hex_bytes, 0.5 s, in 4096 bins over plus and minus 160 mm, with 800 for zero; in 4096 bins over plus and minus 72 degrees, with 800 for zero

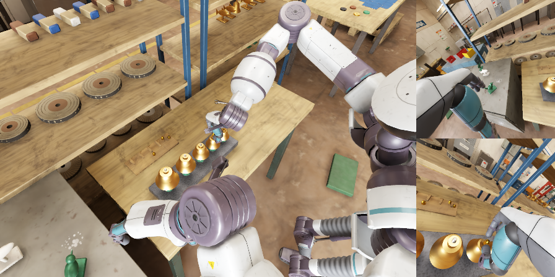R 49 866 733, 1 100 0, -35 0 94, 11, tips 24 36 133, 26 80 135, 8 54 93. L -90 555 186, 0 100 1, 99 0 -10, 119, tips 21 14 152, 30 -130 154, 6 -130 154. Base. Camera 992, 2 77 64, 100 -3 0

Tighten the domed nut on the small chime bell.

80F7FF7FB803803227E88800800800800800800800800800800800800800800800000800800800800800800800800800800800800
